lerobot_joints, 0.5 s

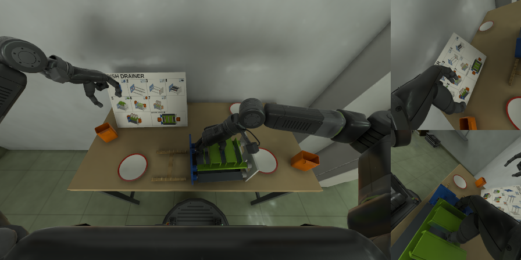R joints 79 47 -90 122 91 -52 -23, 327 -62 155, 0 -1 -100, -6 100 -1, 59, tips 15 9 125, 24 83 125, 6 83 125, -10 43 56, -22 42 51. L joints 60 66 -37 102 86 -78 -7, 480 337 292, 0 0 -100, -82 57 0, 61, tips 15 -9 124, 23 -85 125, 6 -84 125, -10 -40 66, -22 -39 59. Torso joints 307. Base. Head 0 52. Camera 81 1 629, 59 0 -81, 0 -100 0
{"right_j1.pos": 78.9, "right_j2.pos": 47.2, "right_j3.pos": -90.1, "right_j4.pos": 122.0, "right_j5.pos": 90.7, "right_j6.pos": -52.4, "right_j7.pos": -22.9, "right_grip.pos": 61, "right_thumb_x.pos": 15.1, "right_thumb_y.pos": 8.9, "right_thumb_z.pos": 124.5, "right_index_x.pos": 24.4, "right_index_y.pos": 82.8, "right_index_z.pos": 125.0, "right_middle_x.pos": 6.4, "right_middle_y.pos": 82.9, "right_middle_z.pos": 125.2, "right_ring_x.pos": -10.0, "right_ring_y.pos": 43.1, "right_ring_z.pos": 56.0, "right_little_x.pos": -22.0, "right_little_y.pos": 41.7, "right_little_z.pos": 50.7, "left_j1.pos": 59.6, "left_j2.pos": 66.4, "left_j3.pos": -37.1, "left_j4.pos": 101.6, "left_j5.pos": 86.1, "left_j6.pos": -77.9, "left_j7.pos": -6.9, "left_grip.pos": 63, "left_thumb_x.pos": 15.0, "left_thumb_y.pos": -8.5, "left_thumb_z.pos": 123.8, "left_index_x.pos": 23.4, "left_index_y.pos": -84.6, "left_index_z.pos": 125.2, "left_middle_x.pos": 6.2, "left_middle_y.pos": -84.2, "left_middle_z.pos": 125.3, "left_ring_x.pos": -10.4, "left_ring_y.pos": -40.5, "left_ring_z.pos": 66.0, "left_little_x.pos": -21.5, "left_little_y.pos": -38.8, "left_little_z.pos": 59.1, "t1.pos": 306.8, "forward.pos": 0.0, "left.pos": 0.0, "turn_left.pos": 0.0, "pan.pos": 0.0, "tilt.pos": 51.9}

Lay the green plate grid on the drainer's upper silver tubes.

{"right_j1.pos": 78.8, "right_j2.pos": 47.1, "right_j3.pos": -90.3, "right_j4.pos": 122.0, "right_j5.pos": 90.5, "right_j6.pos": -52.5, "right_j7.pos": -22.7, "right_grip.pos": 73, "right_thumb_x.pos": 14.8, "right_thumb_y.pos": 2.6, "right_thumb_z.pos": 124.4, "right_index_x.pos": 24.3, "right_index_y.pos": 89.6, "right_index_z.pos": 125.1, "right_middle_x.pos": 6.2, "right_middle_y.pos": 89.6, "right_middle_z.pos": 125.1, "right_ring_x.pos": -9.9, "right_ring_y.pos": 42.1, "right_ring_z.pos": 57.0, "right_little_x.pos": -22.0, "right_little_y.pos": 40.7, "right_little_z.pos": 51.7, "left_j1.pos": 59.6, "left_j2.pos": 66.4, "left_j3.pos": -37.1, "left_j4.pos": 101.6, "left_j5.pos": 86.1, "left_j6.pos": -78.0, "left_j7.pos": -6.9, "left_grip.pos": 64, "left_thumb_x.pos": 15.0, "left_thumb_y.pos": -7.8, "left_thumb_z.pos": 123.9, "left_index_x.pos": 23.5, "left_index_y.pos": -85.2, "left_index_z.pos": 125.1, "left_middle_x.pos": 6.2, "left_middle_y.pos": -84.3, "left_middle_z.pos": 125.3, "left_ring_x.pos": -10.5, "left_ring_y.pos": -40.5, "left_ring_z.pos": 65.8, "left_little_x.pos": -21.2, "left_little_y.pos": -38.8, "left_little_z.pos": 58.9, "t1.pos": 306.7, "forward.pos": 0.0, "left.pos": 0.0, "turn_left.pos": 0.0, "pan.pos": 0.0, "tilt.pos": 51.8}
